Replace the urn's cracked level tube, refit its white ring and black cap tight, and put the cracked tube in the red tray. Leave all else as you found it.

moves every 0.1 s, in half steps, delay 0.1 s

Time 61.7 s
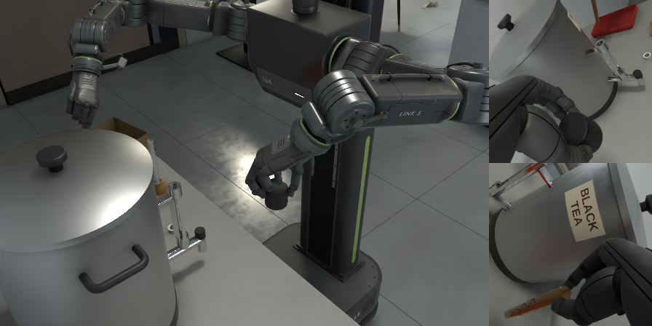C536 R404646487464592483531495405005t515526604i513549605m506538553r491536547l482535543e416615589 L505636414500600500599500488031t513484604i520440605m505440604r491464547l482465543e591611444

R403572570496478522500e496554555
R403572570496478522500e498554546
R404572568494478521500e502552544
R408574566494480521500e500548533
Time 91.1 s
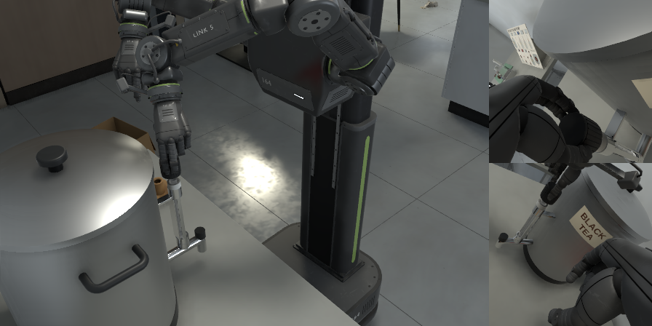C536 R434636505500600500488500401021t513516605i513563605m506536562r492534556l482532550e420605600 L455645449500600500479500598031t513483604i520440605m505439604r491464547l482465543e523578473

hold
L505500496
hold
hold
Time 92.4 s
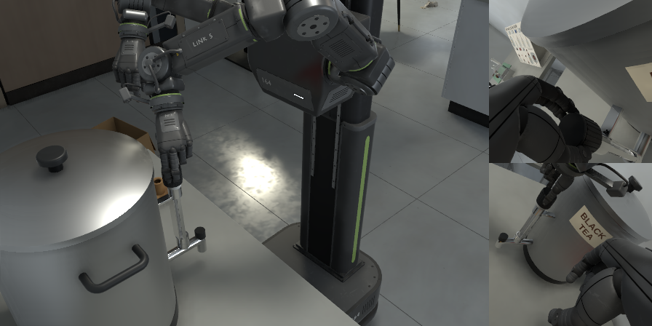C536 R434636505500600500488500401021t513516605i513563605m506536562r492534556l482532550e420605600 L456650448500600500479500598031t512484604i520440605m505439604r491464547l482465543e522579472

L503520500500504500500
L503512500500520500500
L503504500500542500500
R504498498 L503500500500578500500e560502450
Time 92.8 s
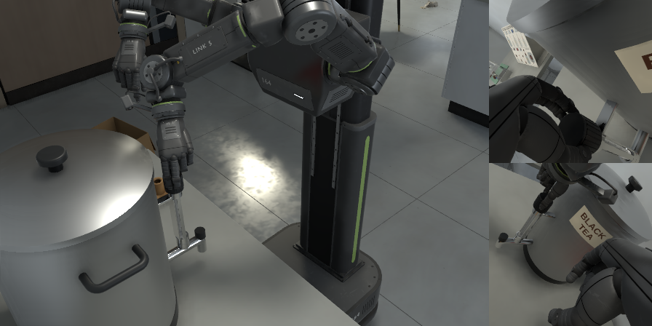C536 R434636505500600500488500401021t513516605i513563605m506536562r492534556l482532550e420605600 L456654448500600500482500598031t512484604i520440605m505439604r491464547l482465543e522581471

L502502501500612500500e590526413
L503500502502632501500e613558385
L504500501502642501500t502486497i499507499e616584382
L504498501500644503500
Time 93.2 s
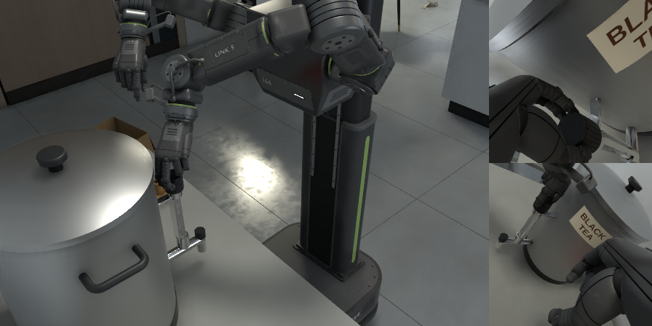C536 R434636505500600500488500401021t513516605i513563605m506536562r492534556l482532550e420605600 L456654449501600500536499593031t512483604i520440605m505439604r491464547l482465543e535583459

L504498501499644502500
L504498501498644503500
L503498500499644504500
L503498500500644503500
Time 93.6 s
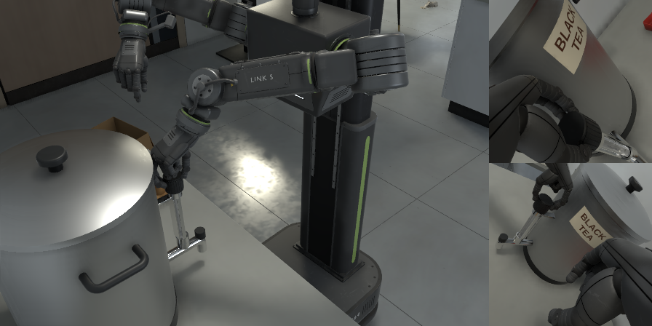C536 R434636504500600500488500401021t513516605i513563605m506536562r492534556l482532550e420605600 L456654449502600500593498537031t513483604i520439605m505439604r491464547l482465543e550597445

L503498500502646504500
L503498500503646502500e444576488
L503498500505642504500e420554503
L503496502505620504500t499488497i499510498
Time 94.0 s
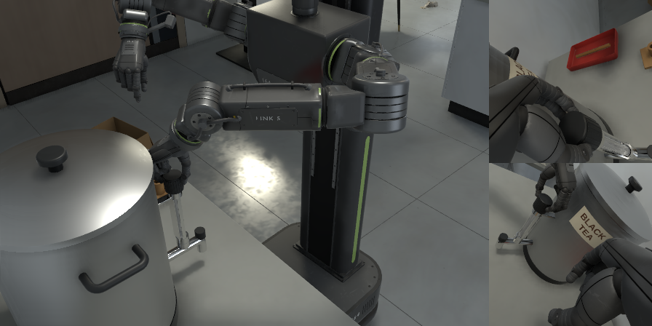C536 R434636505500600500488500401021t513516605i513563605m506536562r492534556l482532550e420605600 L456654448502600498590497456031t514482604i520438605m505439604r491464547l482465543e549612439

L503496502505590504500t499491499i499508499m500506499
L503498502503538502500t500497500i500503500m500502500
L504498501502484501500t500501500i500499500m500499500e507494498
L503498500500430500500i500498500
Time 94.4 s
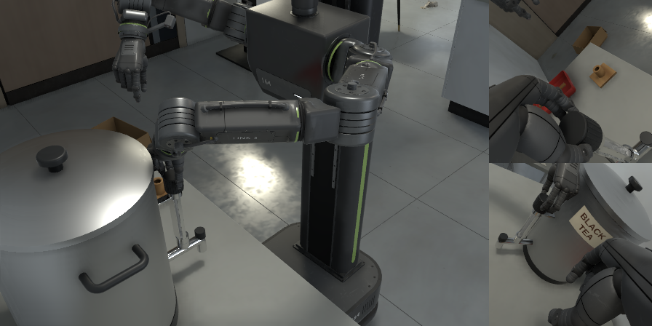C536 R434636505500600500488500401021t513516605i513563605m506536562r492534556l482532550e420605600 L456654448500600500554500416032t514483604i520438606m505438605r491464547l482465543e538616441

L503498500498392499500t500501500i500498500m500498500
L503498500500368500500t501502500i500498500m500498500e577442500
R502500501 L503498502500358503500t500506500i499495500m500495500r500501501l500500501
L502496504501356506500i499495500m500495500r500501504e532398534
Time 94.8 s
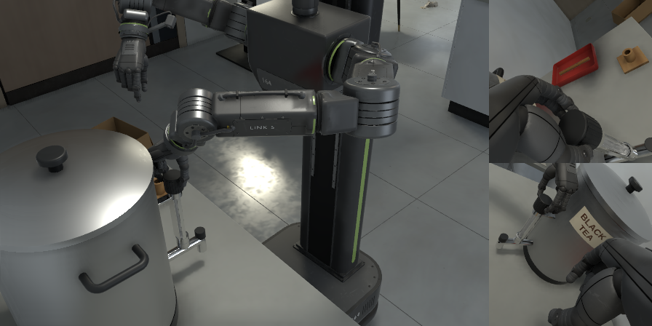C536 R434636505500600500488500401021t513516605i513563605m506536562r492534556l482532550e420605600 L456654448502600499588498452037t514484604i520435606m505436605r491464547l482465543e548611440

L502496507501358506500r500501503l500501503e500406540
L501496506499358504500t499502500i500499499r501502503l501502505
L500496503499356504500r500501504
L498496499498354503500i501501500r500501504l500500502e419450552
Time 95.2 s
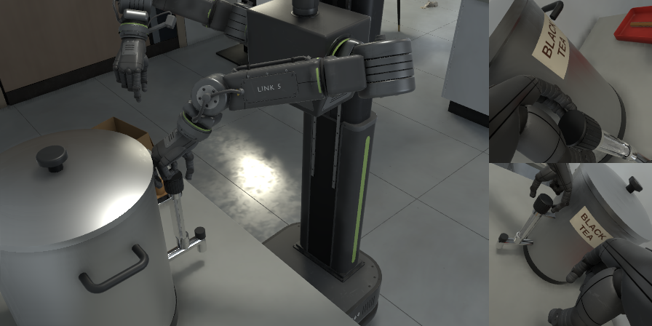C536 R434636505500600500488500401021t513516605i513563605m506536562r492534556l482532550e420605600 L456654448502600500597498523046t513489604i519430606m505431605r491465550l481466545e551596445

L498496499496354502500r500499503l500500501
L500498500496354502500r500500502l500500501e386456579
L502498501496360499500t500497500i500503500m500502500l501501502e381446606
L503494502496382499500t500495500i500505500m500505500e397460598
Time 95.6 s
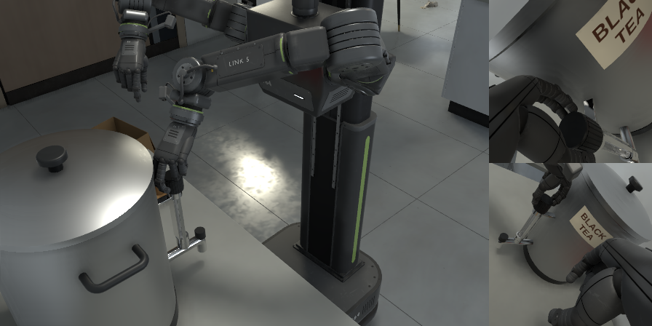C536 R434636505500600500488500401021t513516605i513563605m506536562r492534556l482532550e420605600 L456654448500600502539498592047t513490604i520431605m505431605r492466555l482467548e537587455

L502494504496414499500t500495500i500505500
L502496504497464500500t500496500i500505500m500505500
L502498501498516499500t500496500i500505500m500505500
L504500498500570500500t500496500i500505500e548492473
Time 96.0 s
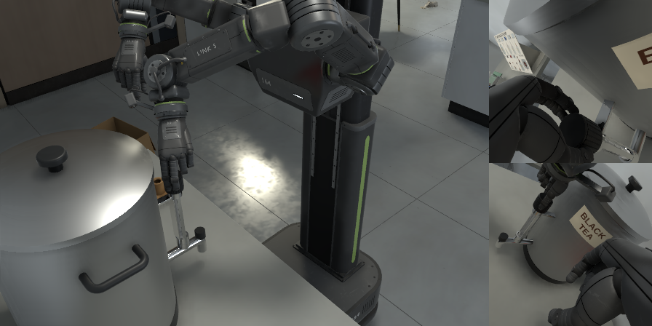C536 R433636505500600500488500401021t513516605i513563605m506536562r492534556l482532550e420605600 L455654449500600500486500599037t513486604i520437605m505436605r492466555l482468550e524582467

L504500501501608498500t500501500i500505500m500504500e583506439
L506500502500632500500t499497500i500501500m501500500e606542405
L506498502500642500500t499491499i499503499m500502499r500500499l500499499
L504498501500646503500t500485497i499506498m500505498r500500497l500500498
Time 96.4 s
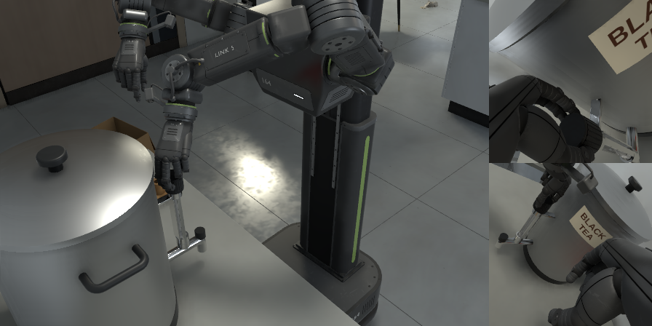C536 R434636505500600500488500401021t513516605i513563605m506536562r492534556l482532550e420605600 L455654448501600500526500597034t514486605i520440606m505439605r492466555l482468550e535583459

L503498500500646503500t500485497i499508498m500507498
L503498500500646503500i499510498m500508498l501500498
L503498500500644503500r500500498l501499498
L504498498499644504500r500500498
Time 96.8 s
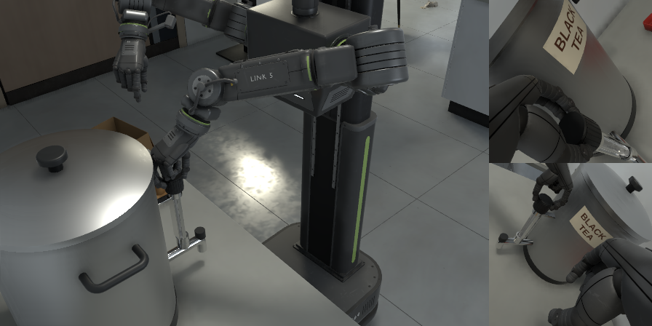C536 R434636505500600500488500401021t513516605i513563605m506536562r492534556l482532550e420605600 L456654449502600501593498537031t514483604i520439605m505439605r492467553l482467548e550596445

L504498498499646504500r500500498l500500498
L504498498502646504500e446580485
L503498500503642502500t499486497r500500498l500500498e419556502
L503498500505622504500
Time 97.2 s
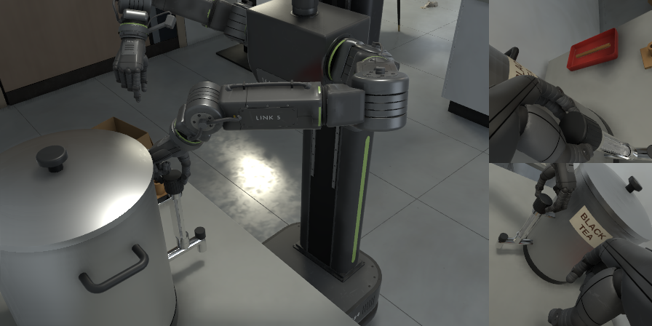C536 R434636505500600500488500401021t513516605i513563605m506536562r492534556l482532550e420605600 L456654449502600498590497457031t514483604i520439605m505439605r492467551l482467545e549611440

L503498500505594504500
L503498500503556502500t498487497r500499498l500499499
L503498500502528501500
hold
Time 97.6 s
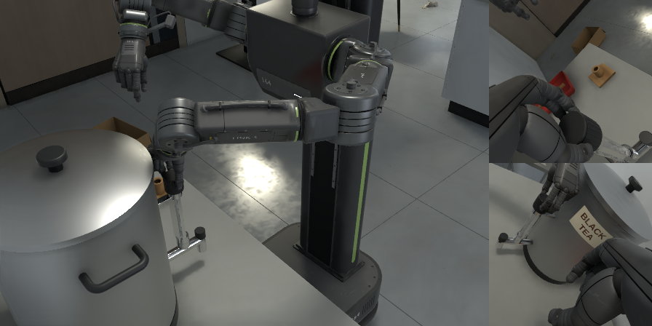C536 R434636505500600500488500401021t513516605i513563605m506536562r492534556l482532550e420605600 L456654448500600500551500414031t514483604i520439605m505439605r492466549l482466544e538616441

hold
hold
hold
L503498500500498500500t499493499i499505499m500504499
L503498500500494500500t500499500i500501500m500501500
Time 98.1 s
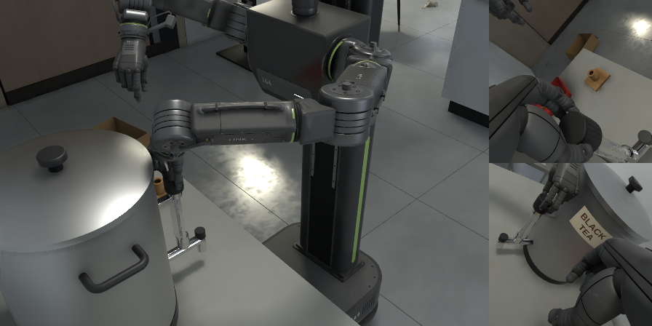C536 R434636505500600500488500401021t513516605i513563605m506536562r492534556l482532550e420605600 L456654449500600500548500412031t514483604i520439605m505439605r492466548l482466543e536617441

L503498500500480500500t500501500i500499500m500499500e517490498
L503498500500458500500t500501500i500498500m500498500
L503498500500424500500t500502500i500498500m500498500
L502498501500390500500t500503500i500498500m500497500e576460492
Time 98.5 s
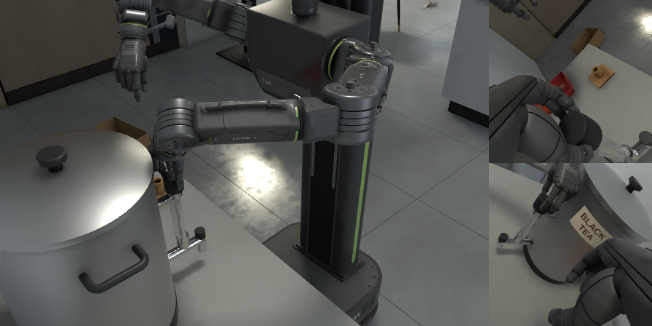C536 R434636505500600500488500401021t513516605i513563605m506536562r492534556l482532550e420605600 L456654448500600500556500417035t514484605i521437606m505437605r492466548l482466543e539615441

L503496502499370502500t500506500i499494500m500495500r500500502l500501502
L504496505500360503500t499505500i499493500r500501503l500501504
L504496505499358504500i499496500e531396536
L501496506501358506500r500500505e500408540
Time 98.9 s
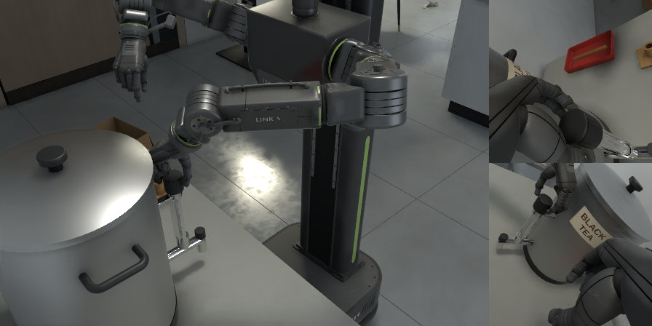C536 R434636505500600500488500401021t513516605i513563605m506536562r492534556l482532550e420606600 L456654448502600499596498472045t513489605i520431606m505432605r492466549l482467545e551607441

L500496503499358504500i500501500l500500501e470434537
L499496502499356504500l500500501
L498496499498354503500r500500502l500500501
L498496499498354503500l500500501e398448566
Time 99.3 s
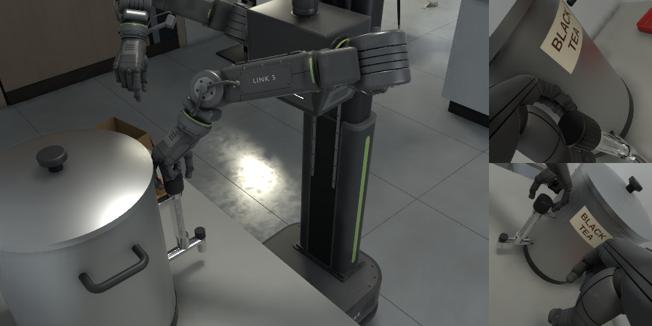C536 R434636505500600500488500401021t513516605i513563605m506536562r492534556l482532550e420605600 L456654449502600501586498551047t513490605i520430606m505431605r492466554l482467548e549594447

L500496500496354502500l501500502e385446587
L500496503496358499500t500497500i500502500m500503500e380450600
L502496504496380499500t500495500i500504500m500505500
L502496504496412499500i500505500m500505500e422486567
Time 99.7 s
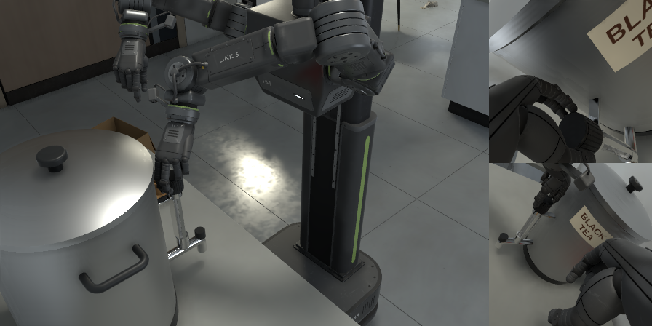C536 R434636505500600500488500401021t513516605i513563605m506536562r492534556l482532550e420605600 L456655448500600502530498595047t513490605i520431606m505431605r492466555l482467549e532585459

L503498502498466499500t500495500i500505500m500505500
L504498501498516499500t500496500i500506500m500505500
L504498501500570500500t500496500i500506500m500505500e548490476
L504498501500608500500t500501500i500506500m501500500e580506443
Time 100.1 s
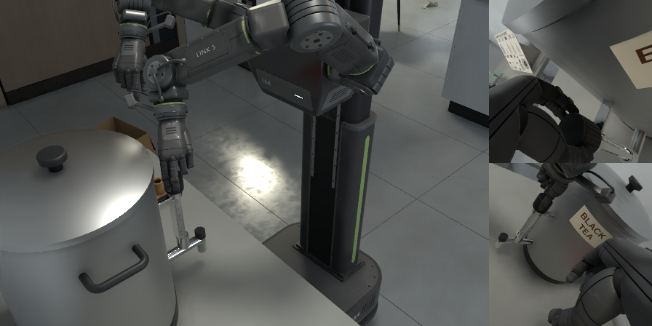C536 R433636505500600500488500401021t513516605i513563605m506536562r492534556l482532550e420605600 L455654449500600500490500599035t513485605i520437606m505437605r492466555l482467550e525583466

L503498502500632500500t499499500i500502500m500501500e604542408
L504498501500642500500t499492499i500503499m500504499r500500499
L504498501500644500500t500487498i499507498m500507498r500500497l500500498
L504498501499646502500t500484496i499509497m500508497
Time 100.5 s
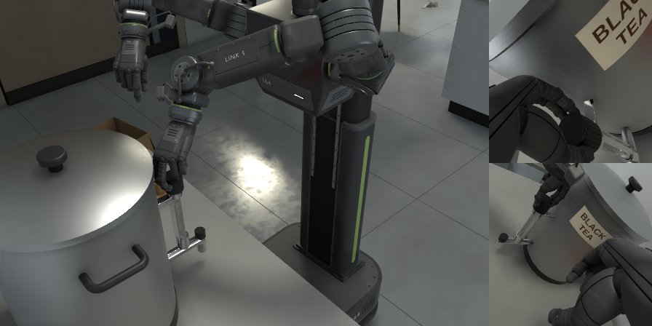C536 R434636505500600500488500401021t513516605i513563605m506536562r492534556l482532550e420605600 L456654449501600501554499584034t513485605i520439606m505438606r492466555l482467550e540586454

L504498501500646503500i499509498
L503498500500644503500i499510498m500509497r500500498l500500498
L504498498500644503500t500486497r500500498
L502498497502644504500r500500498l501500498
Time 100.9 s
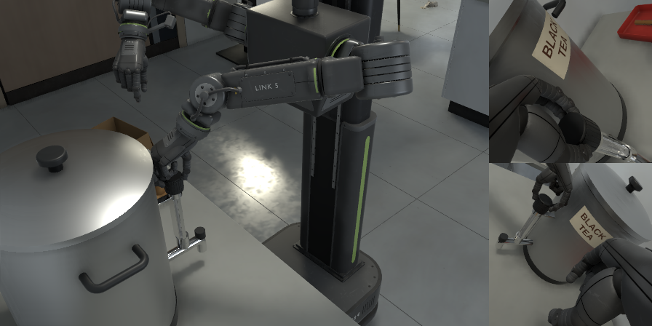C536 R434636505500600500488500401021t513516605i513563605m506536562r492534556l482532550e420605600 L456654449503600500599498516032t513483604i520439605m505438605r492466552l482467548e552600443

L502498497502646504500e446578485
L503498500505642504500r500500498l500500498
L503498500505622504500e416538512
L503498500505590504500t499489498i499508499m499507499l500500499
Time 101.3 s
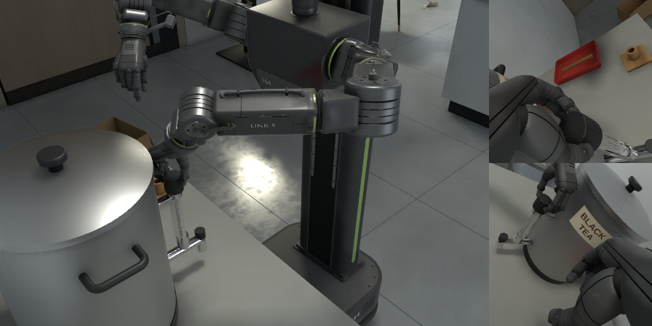C536 R434636505500600500488500401021t513516605i513563605m506536562r492534556l482532550e420605600 L456654449502600498579497439032t515483604i520439605m506439605r492467550l483467546e546613440

L503498500503536502500t500496500i500503500m500502500r500500501l501500500
L503498500502484501500t500501500i500499500m500499500l501500501
L503498500500430500500t500501500e552478491
L503498500500392500500t500502500i500498500m500498500l500500501
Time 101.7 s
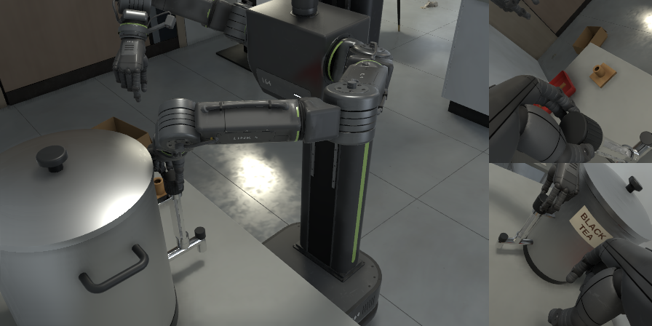C536 R434636505500600500488500401021t513516605i513563605m506536562r492534556l482532550e420605600 L456654448500600500557500418034t515484605i521438606m506438606r492467550l483467545e539616441

L504498501500370500500t500502500i500498500m500498500
L503496502500360503500t500506500i499494500m500494500r500500501l500500501e557416518
L504496505502358504500t499505500i499494500r500500503l500500501
L502496507502358504500t498504500l500500501e500408540
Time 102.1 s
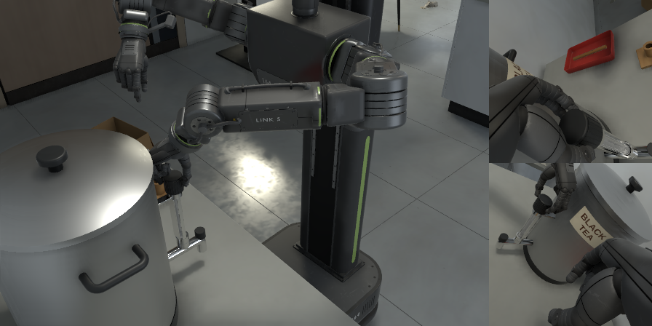C536 R434636505500600500488500401021t513516605i513563605m506536562r492534556l482532550e420605600 L456655448502600499596498472040t515486605i521434606m506434606r492467551l482467546e551607441

L501498506501358506500i500499500r499499503l500500501e471434536
L499498502499356504500r499500502l500500501
L498496499498354503500l500500501
L498496499496354502500r500500501l500500501e398450566
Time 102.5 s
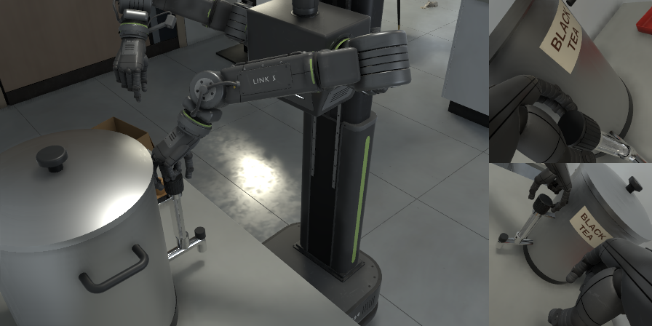C536 R434636505500600500488500401021t513516605i513563605m506536562r492534556l482532550e420605600 L456655449501600501586498551047t513490605i520430606m506431606r492466554l482467547e549594447

L500496500496354499500l500500501e385446587
L502496501496358499500t500497500i500502500m500503500l500501502e380450600
L503494502496380499500t500495500i500504500m500506500r500500501
L502496504497408500500e421486569
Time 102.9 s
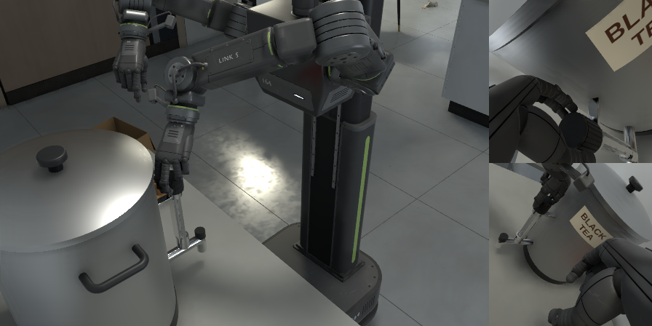C536 R434636505500600500488500401021t513516605i513563605m506536562r492534556l482532550e420605600 L456655448500600502530498595047t513490605i520430606m506431606r492466555l482467548e532585459

L503496502497444500500t500495500i500505500m500506500
Lt500496500i500506500m500506500
Lt500499500i500506500m500506500
Lt500501499i500507499m500501499
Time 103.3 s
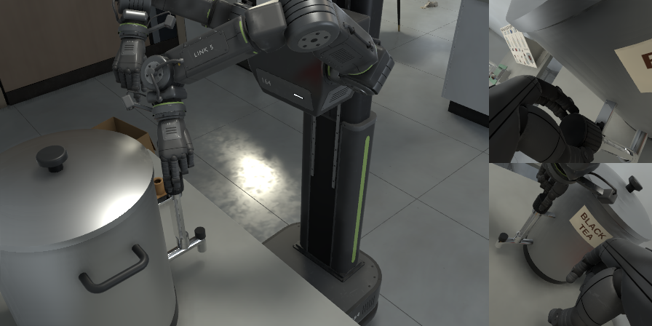C536 R434636505500600500488500401021t513516605i513563605m506536562r492534556l482532550e420605600 L456654448500600500480500598036t513485605i520436606m506438606r492467556l482468550e523583467

L502500501i500508499
Lt500493499i499504499m499504498r500500499
L502500504501510498500t501487499i499505499m499507499r500500498l501499498
L502498504501530498500t501482497i499507498m500509498r500500497
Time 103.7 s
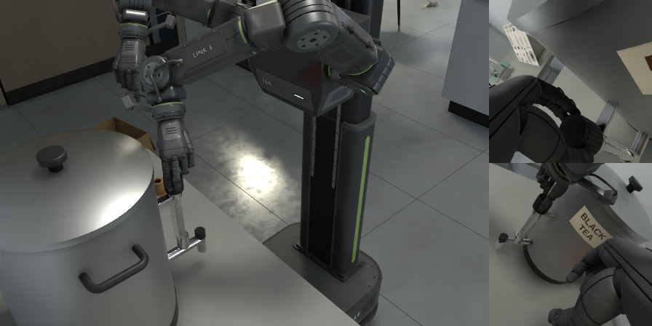C536 R434636505500600500488500401021t513516605i513563605m506536562r492534556l482532550e420605600 L456654448500600499479501598034t512487604i521441606m505439605r492467556l482468550e522583468

L503498502500562500500t501486498m500508498
L504500501502596501500r500500497l500500498e571494455
L503500502502624501500i499508498e597526420
L503500502502638501500t500485497i499509498m500509497r500500498l500500498e610556400
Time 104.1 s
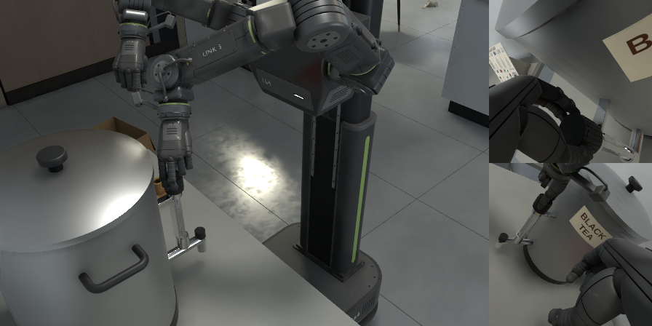C536 R434636505500600500488500401021t513516605i513563605m506536562r492534556l482532550e420605600 L456654448500600500500500600032t513484604i520440605m505440605r492467553l482467548e528582464

L503500502500642500500r500500498l501499498
L504500501499644502500r500500498
L503500502499644502500r500500498l500499498
L504500501500644503500
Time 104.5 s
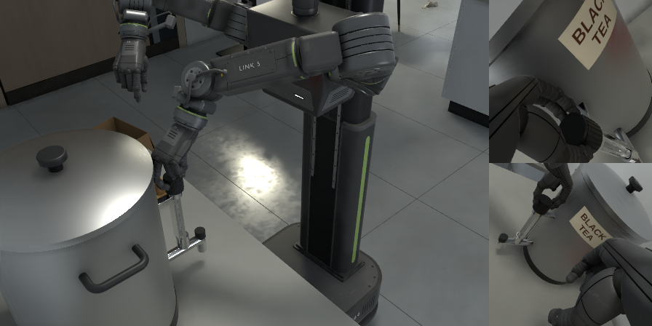C536 R434636504500600500488500401021t513516605i513563605m506536562r492534556l482532550e420605600 L456654449502600500578499563031t513484605i521440605m505440605r492467550l483466545e546591449

L503500500500644503500
L504500498502644504500i498509498r500499499l500499499
L504500498503644502500e460588477
L504500498503646502500e429566495
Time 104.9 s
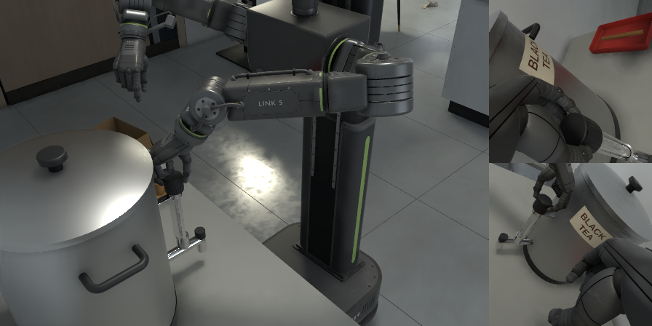C536 R434636505500600500488500401021t513516605i513563605m506536562r492534556l482532550e420605600 L456654449502600499599498485031t513484604i521440605m505440605r492466549l482465544e552606441

L503500500503632502500
L502500501506608502500t498486497r500499499
Lt499493499i499505499m500505499
L504500501503510500500t499500500i501500500m500500501r500501500
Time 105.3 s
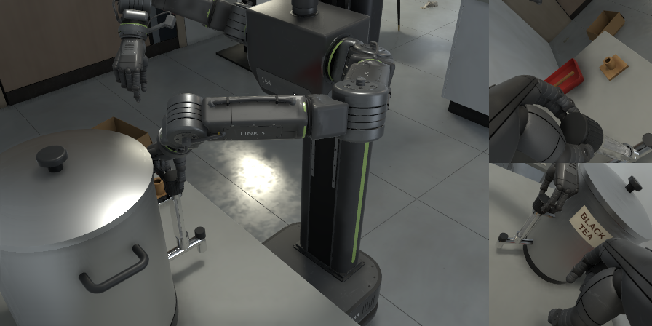C536 R434636505500600500488500401021t513516605i513563605m506536562r492534556l482532550e420605600 L455654449500600498567498426032t514483605i520439605m505440605r492466548l482465543e541615440

L504498501500456500500t500501500i500499500m500499500r500501501e535484494
L506500499500408500500t500501500i500498500m500498500
L504500501500378500500t500502500i499498500m500498499e578446496
L503498502502362501500t500503500i500497500m500498500
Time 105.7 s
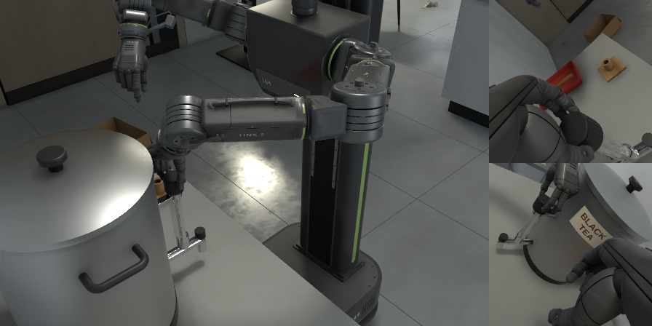C536 R434636505500600500488500401021t513516605i513563605m506536562r492534556l482532550e420605600 L456655448501600499571499430035t514485605i521437606m505437606r492466548l482465543e544614440

L502496504502358504500t499506500i499494500m500493500r500500502l500502502
L502496504502356504500i500494500m500494500l500501502
L502498504502358504500t499503500i500497500r500499504l500502505e484424538
L500496503500356503500m500499500r500500503l500500503
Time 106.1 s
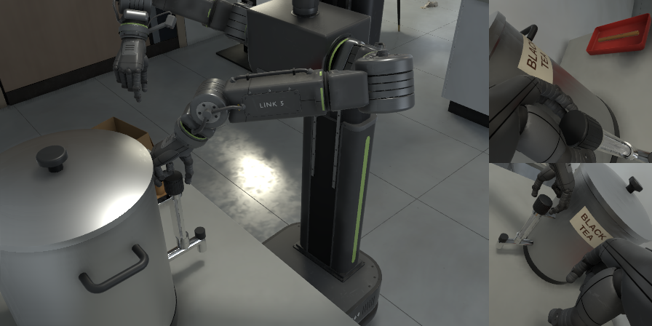C536 R434636505500600500488500401021t513516605i513563605m506536562r492534556l482532550e420605600 L456655448502600499600498502046t513490605i520431606m505431606r492466550l482466545e552600443

L499496502498354503500l500500502
L498496499496354502500r500500502l500500501
L500496500496354502500r500500503l501501502e393454570
L502498501494354501500e382450594
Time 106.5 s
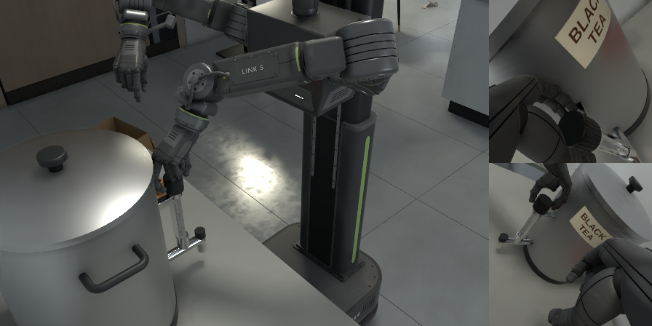C536 R434636505500600500488500401021t513516605i513563605m506536562r492534556l482532550e420605600 L456655449501600502566498575048t513491605i520431606m505430606r492466553l482466548e543590450

L502496501496368499500t500495500i500505500m500506500e389460595
L502496501496392499500l500500501
L503496502497438500500i500505500m500506500e444490551
L503498502498490499500t500496500i500506500m500506500
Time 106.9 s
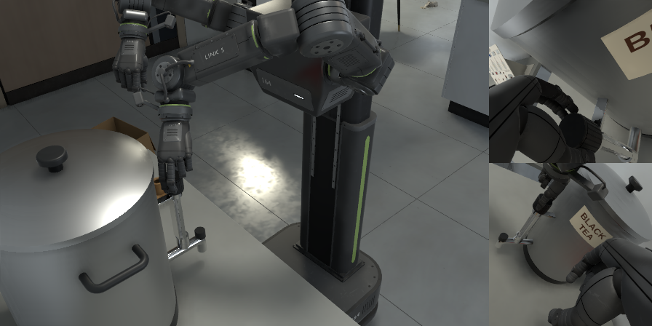C536 R434636505500600500488500401021t513516605i513563605m506536562r492534556l482532550e420605600 L456655448500600501496499600041t513488605i520434606m505435606r492466555l482467550e526584464

L504498501498544499500t500496500i500506500m500506500
L504498501500592500500t500496500i500506500m500503500
L503500502500622500500t499500500i500502500m500502499e595526419
L503500502500638500500t499494499i499503499m500504498e610554400
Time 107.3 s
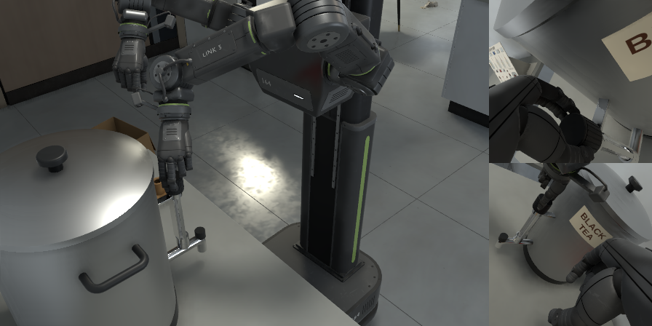C536 R434636505500600500488500401021t513516605i513563605m506536562r492534556l482532550e420606600 L456655448500600500508500600033t514485605i520439606m505439606r492466555l482467550e528582464

L504500501500642500500t500488497i499506498m500507497r500500497l500500498
L504498501502644501500t500484497i499509498m500509497l501500498
L504498501500644503500t500485497
L504498501500644503500t500486497r499500498l501500498
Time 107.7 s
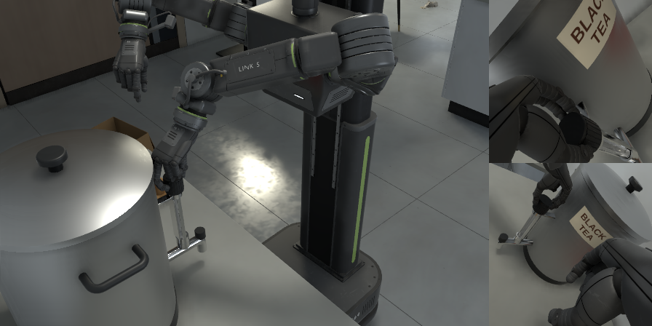C536 R434636504500600500488500401021t513516605i513563605m506536562r492534556l482532550e420605600 L456655449502600501577498563031t514483604i520440605m505439605r492466553l482467549e546591449

L504498498499644504500r499500498
L502498497500644503500r500500498l500500498
L501498498502646504500e461586478
L503498500503646502500r500500498l500500498e429566495
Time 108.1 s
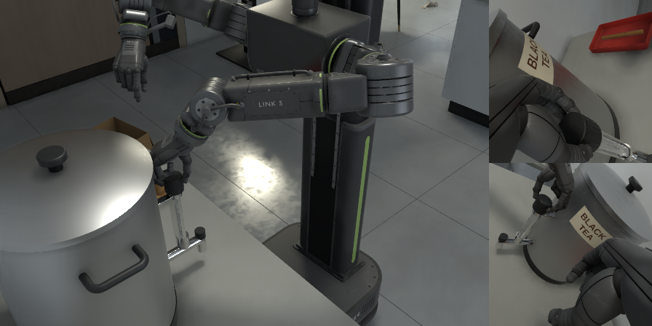C536 R434636505500600500488500401021t513516605i513563605m506536562r492534556l482532550e420605600 L456655449502600499599498486031t514483604i521439605m505439605r492466551l483467547e552606441

L503498500505634504500
L502498501506608502500
Lt499493499i499505499m500504499
L504498501502510501500t499500500i500501500m500500501r500500501l500500501e488500503
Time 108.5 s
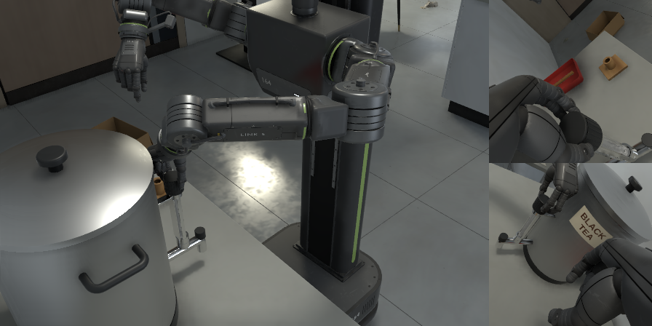C536 R434636505500600500488500401021t513516605i513563605m506536562r492534556l482532550e420605600 L456655449501600499562499422031t515483604i521439606m505439605r492466549l482467545e541616440

L504498501500456500500t500501500i500499500m500499500
L504498501500410500500t500501500i500498500m500498500e567466490
L503498500500378500500t500502500i500498500m500498499
L502498501502362501500t500503500i500497500m500497500
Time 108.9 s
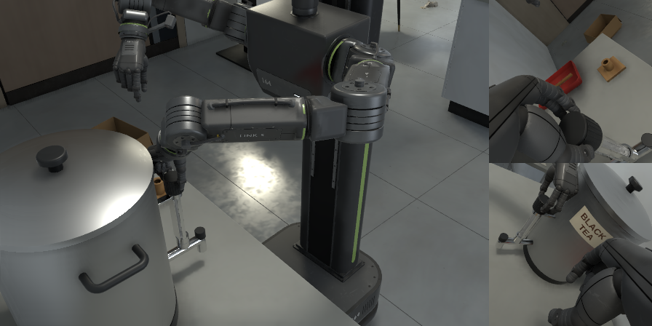C536 R434636505500600500488500401021t513516605i513563605m506536562r492534556l482532550e420605600 L456655448501600499571499430035t514485605i521437606m505437606r492466550l482467546e544614440

L502496504502358504500t499506500i499493500m500494500r500500502l500500501e542406527
L504496505502358504500i499493499m500495500r500500503l500500502
L504496505499358504500t499503500i499496500r500500503l500500503e487422538
L500496503499356504500t499501500i499500500r500500503
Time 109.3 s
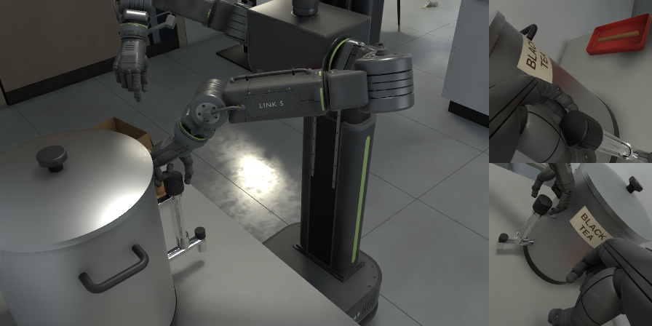C536 R434636505500600500488500401021t513516605i513563605m506536562r492534556l482532550e420605600 L456655448502600500600498502046t514489605i521431606m505432606r492466552l482467547e552600443

L498496499498354503500
L498496499498354503500i500501500l501500501
L500496500496354502500r500500501e392454571
L502498501496354499500e381448596
